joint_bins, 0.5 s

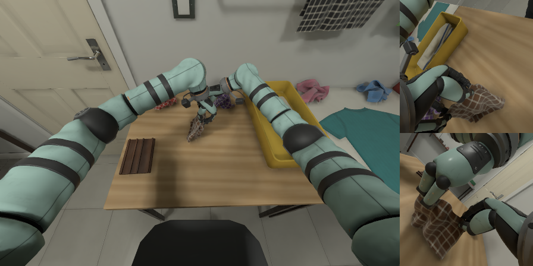R joints 68 21 -30 50 120 -86 -43, 608 -13 115, 1 33 -94, 3 94 33, 0, tips 15 36 103, 19 48 105, 5 46 104. L joints 78 22 -53 72 108 -103 0, 524 -11 114, 1 33 -94, 2 94 33, 0, tips 14 -36 103, 18 -48 105, 4 -46 104. Torso joints 235. Base. Head 0 46. Camera 145 0 550, 59 0 -81, 0 -100 0

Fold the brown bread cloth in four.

113 137 143 124 143 118 107 0 128 128 128 128 128 128 128 128 128 141 96 117 89 118 130 126 0 128 128 128 128 128 128 128 128 128 128 128 128 128 128 128
